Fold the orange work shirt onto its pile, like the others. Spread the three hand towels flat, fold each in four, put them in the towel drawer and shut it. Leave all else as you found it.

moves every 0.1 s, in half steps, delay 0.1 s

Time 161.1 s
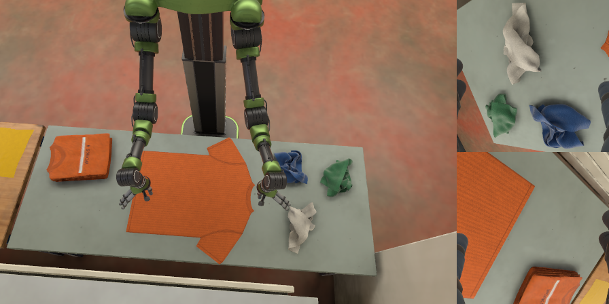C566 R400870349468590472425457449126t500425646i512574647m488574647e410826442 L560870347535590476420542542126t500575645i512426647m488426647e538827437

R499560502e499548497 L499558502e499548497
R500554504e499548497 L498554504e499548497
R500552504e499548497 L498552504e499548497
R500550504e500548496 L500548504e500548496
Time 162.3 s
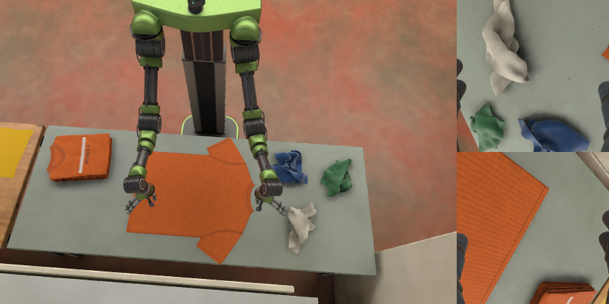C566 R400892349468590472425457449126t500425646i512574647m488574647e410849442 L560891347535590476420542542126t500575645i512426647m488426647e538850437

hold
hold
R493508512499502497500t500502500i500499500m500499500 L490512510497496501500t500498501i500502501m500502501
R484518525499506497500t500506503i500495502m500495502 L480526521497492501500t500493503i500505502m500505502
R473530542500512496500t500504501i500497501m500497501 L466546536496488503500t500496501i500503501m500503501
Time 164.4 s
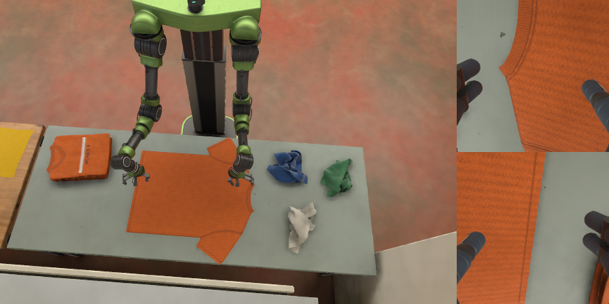C566 R380922393479597490403477488095t500444645i512556646m488556646e401879479 L526933395529594485404529496097t500557646i512443647m488443647e525886493

R495526572502518492500t500505500i500495500m500495500 L460524594500480512500t500495500i500505500m500505500
R497522572501518489500i500496500m500496500 L462518595500480512500i500505500m500505500
R499520572503520490500t500504500i500497500m500497500 L463514596500480512500t500495500i500505500m500505500
R501518573503520490500t500513499i500491500m500491500 L463510596502480513500i500505500m500505500
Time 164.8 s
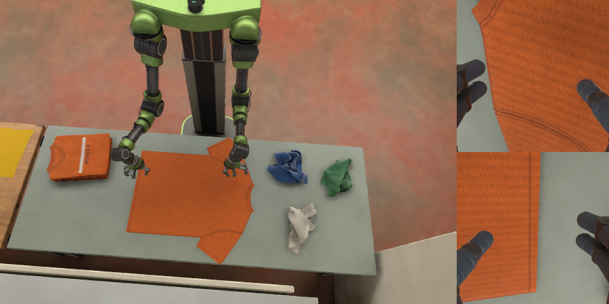C566 R379927406483598493401483499083t500450646i512550647m488551647e403883490 L518938412524596488404522484087t500552646i512448647m488448647e524888510

R504518573503520490500t500503500i500496500m500496500 L465506597503480515500t500493500i500505500m500505500
R505516574503518490500t500501500i500499500m500499500 L467500598503480515500t500484499i500512500m500512500
R510512574503518490500t500498500i500498500m500498500 L468496601503480515500t500495500i500505500m500505500
R512508575503518490500m500497500 L469490599503480515500t500498500
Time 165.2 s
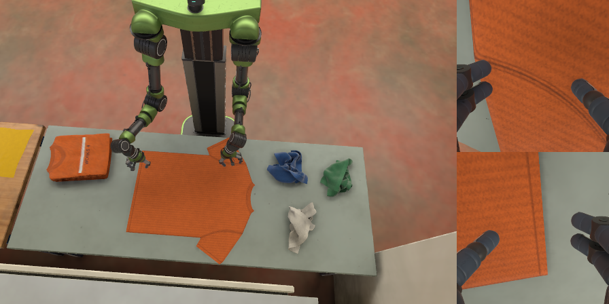C566 R380930419489599496401489511073t500456646i512546647m488546647e406887501 L512938429517598492405514472068t500541645i512456647m488456647e526887527

R514506574501520489500t500503500i500497500 L469486599505480516500t500502500i500502500m500502500
R517506573501520489500t500501500i500500499m500500499 L471480598505480516500
R518506571503520490500t500507499i500496499m500496499 L472478597505480516500t500497500i500504500m500504500
R520520568503518490500t500503500i500497500m500497500 L474490593506480515500t500496500
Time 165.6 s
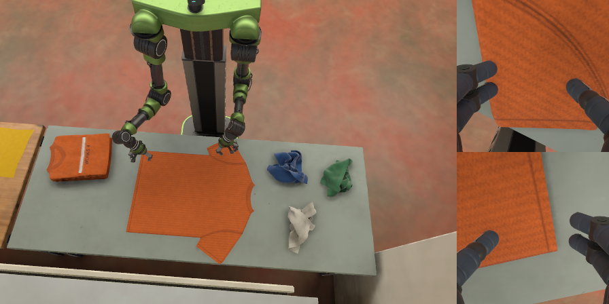C566 R383931432495600498403495523069t500458646i512543647m488543647e411888513 L506936447508600496408506461066t500542645i512459647m488459647e528883544

R520536563503516490500t500502500i500498500m500498500 L476508585506482515500t500487498i500509499m500509499
R514548544501510494500t500511499i500490500m500490500 L486528559503488511500t500496500i500503500m500503500
R506548522t500500501i500497500m500497500 L493538530t500502500i500501500m500501500
R502532505t500505500i500495500m500495500 L500532509i500497500m500497500
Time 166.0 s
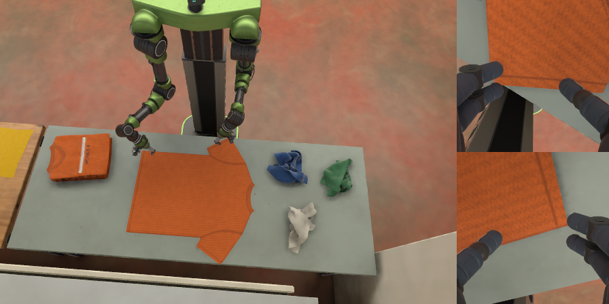C566 R386938442500600500405500531056t500465645i512538646m488538646e415888520 L502938461500600499412500452052t500534645i512465646m488465646e531878555

R500516500t500495500i500502500m500502500 Li500498500m500498500
R500504500500500500500t500496500
L500500500
hold
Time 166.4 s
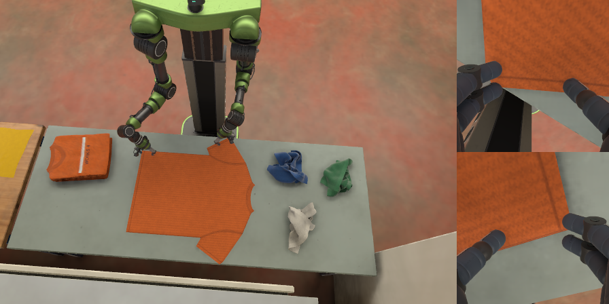C566 R386941442500600500405500531058t500462645i512537646m488537646e415888520 L502941461500600499412500452060t500539645i512462646m488462646e531878555

hold
hold
L503500499
R502498501
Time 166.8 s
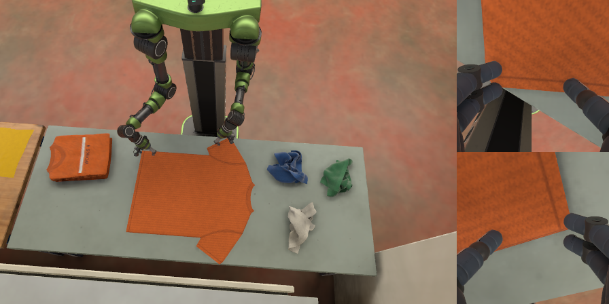C566 R386941442500600500405500531060t500461646i512538646m488538646e415888520 L502941461500600499412500452060t500539645i512462646m488462646e531878555

L503500499
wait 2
R502502501 L499502502
R502506501 L499508502
R504510502 L501512503
